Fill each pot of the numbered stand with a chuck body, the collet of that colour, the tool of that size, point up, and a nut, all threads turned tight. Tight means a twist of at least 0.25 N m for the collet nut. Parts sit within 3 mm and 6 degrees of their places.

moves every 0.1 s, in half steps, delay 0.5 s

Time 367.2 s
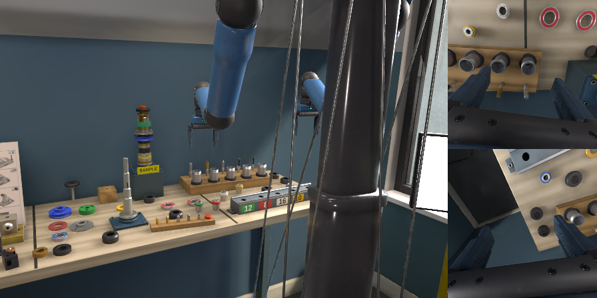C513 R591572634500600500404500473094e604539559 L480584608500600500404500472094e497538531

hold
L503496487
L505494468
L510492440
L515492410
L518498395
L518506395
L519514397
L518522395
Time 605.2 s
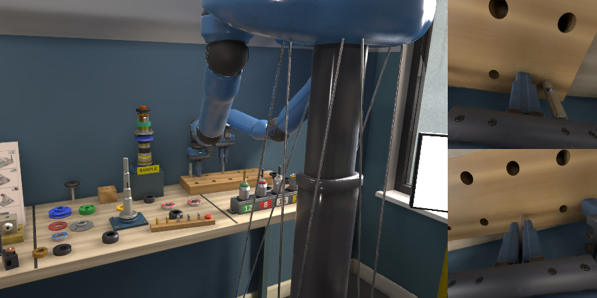C513 R501611648501600499408501461009e555560591 L473624637500600500408500461000e488557559

hold
hold
hold
hold
hold
hold
hold
hold
hold
R495486505
hold
hold
hold
hold
hold
hold
hold
hold
hold
hold
hold
hold
hold
R495486505
hold
hold
hold
hold
hold
hold
hold
hold
hold
hold
hold
hold
hold
R495486505
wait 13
R495486505
hold
hold
hold
hold
hold
hold
hold
hold
hold
hold
hold
hold
R495486505
hold
hold
hold
hold
hold
hold
hold
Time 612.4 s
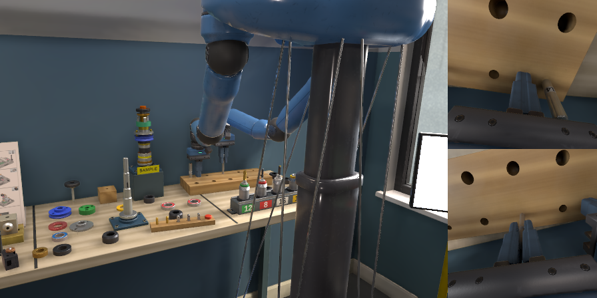C513 R501610648501600499408501461009e555560591 L473624637500600500408500461000e488557559

hold
hold
hold
hold
hold
hold
R495486505
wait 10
R500506502
hold
hold
hold
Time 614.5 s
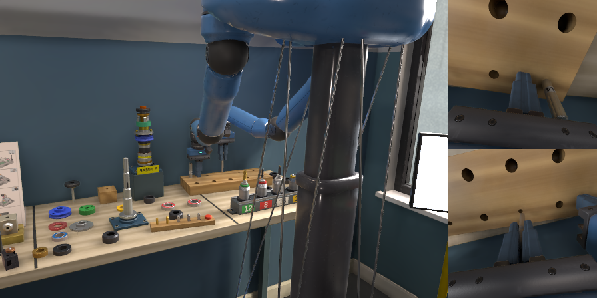C513 R500607649500600501408500461009e554559592 L473624637500600500408500461000e488556559

hold
R497498505
R497494505
R497490505
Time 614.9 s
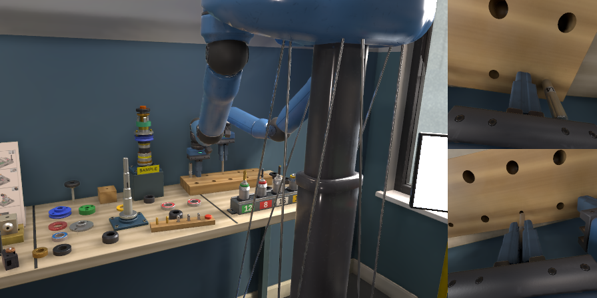C513 R501608649500600500408500461009e555560591 L473624637500600500408500461000e488556559

R499490504
R497490505
R497492505
R497494505
hold
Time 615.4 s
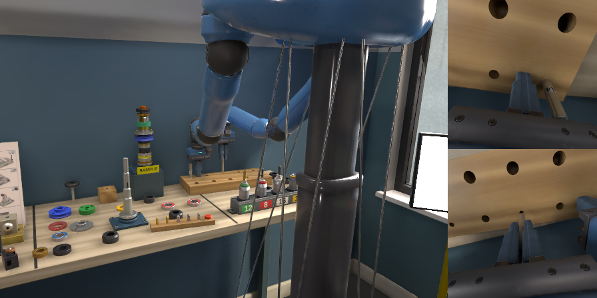C513 R501607648500600500408500461009e555559591 L473624637500600500408500461000e488556559

hold
hold
L501510494
L501486494
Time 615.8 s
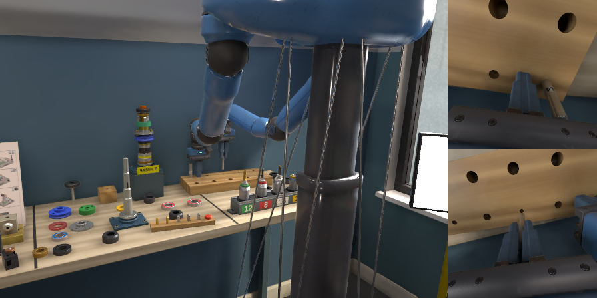C513 R501604648500600500408500461009e554559592 L473624637500600500408500461000e488556559

R499502502 L500452498
L500422500
L501416498
L501424496
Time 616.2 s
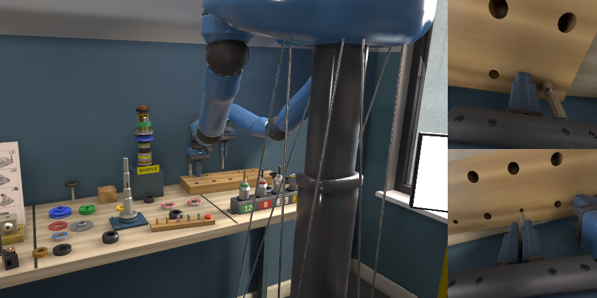C513 R501604649500600500408500461009e554559592 L473624637500600500408500461000e488556559

L496446493
L489470488
L477480471
L468482454
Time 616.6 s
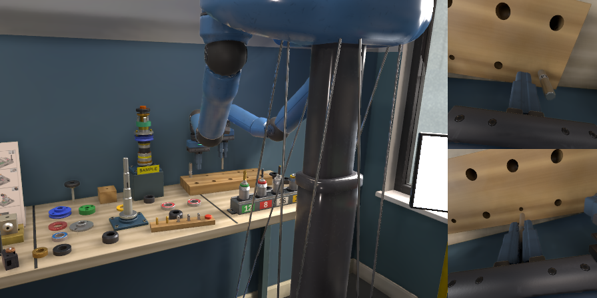C513 R500604649500600500408500461009e554559592 L473613636500600500408500461000e489558558

L470490454
L475498465
L487504479
R502500500 L494506491
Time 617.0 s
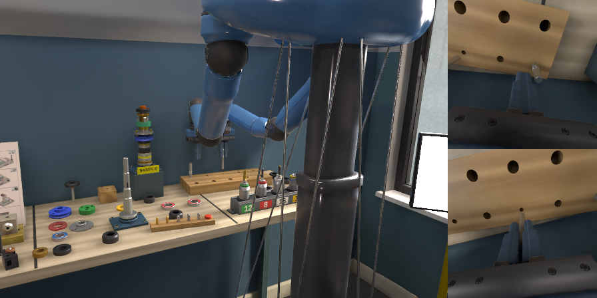C513 R501604649500600500408500461009e554559592 L471602634500600500408500461000e488558557

R512496489
R523494476
R539496458
R547500448
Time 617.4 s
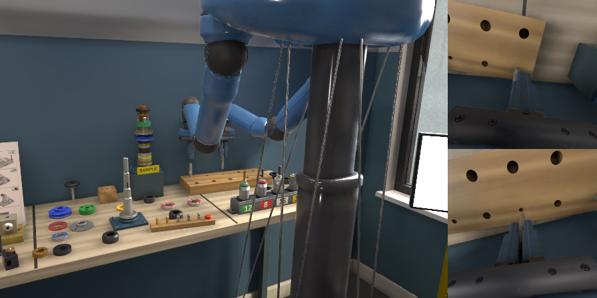C513 R500604649500600500408500461009e554559592 L465600625500600500408500461000e486563551

R537504458
R520504479
R507504494
R500502500
